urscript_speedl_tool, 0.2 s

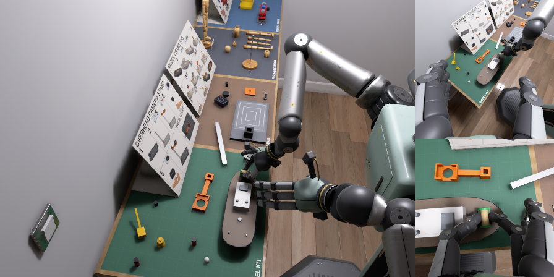R 158 1089 891, -51 85 14, 18 -5 98, 11, tips 0 -15 144, 23 78 145, 0 14 147, -23 78 145. L 200 727 549, -37 64 67, 91 11 40, 126, tips 0 76 145, 23 -74 147, 0 -74 147, -23 -74 147. Base. Camera 1188, 1 72 70, 100 -1 0

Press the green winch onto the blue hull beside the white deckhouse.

speedl(in_tool([-0.014, -0.005, 0.015, 0.02, 0.01, -0.01]), a=5) # right
rq_move(255) # right
set_thumb([0.000, 0.000, 0.000]) # right
set_index([0.000, 0.000, 0.000]) # right
set_middle([0.000, 0.000, 0.000]) # right
set_ring([0.000, 0.000, 0.000]) # right
speedl(in_tool([0.000, -0.002, 0.001, 0.00, 0.00, 0.00]), a=5) # left
rq_move(0) # left
set_thumb([0.000, 0.000, 0.000]) # left
set_index([0.000, 0.000, 0.000]) # left
set_middle([0.000, 0.000, 0.000]) # left
set_ring([0.000, 0.000, 0.000]) # left
set_base([0.000, 0.000, 0.00])
